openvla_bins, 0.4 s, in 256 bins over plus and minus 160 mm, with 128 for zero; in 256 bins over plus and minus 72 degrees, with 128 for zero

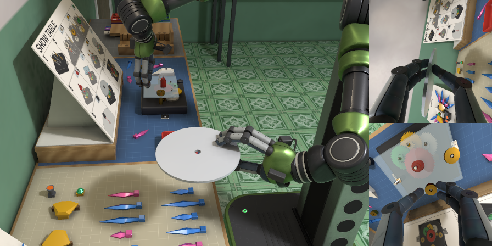R -120 -136 1174, -2 84 55, -26 52 -81, 23, tips 0 -21 145, 12 19 146, -12 19 146. L 80 39 751, -91 -36 20, -18 78 60, 0, tips 0 9 144, 12 -7 146, -12 -6 146. Base. Camera 625, 2 -83 -56

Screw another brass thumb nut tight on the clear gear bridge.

127 129 129 130 57 81 54 128 128 128 128 129 128 128 129 128 128 128 128 128 128 128 0 128 128 128 128 127 129 128 129 127 128 128 128
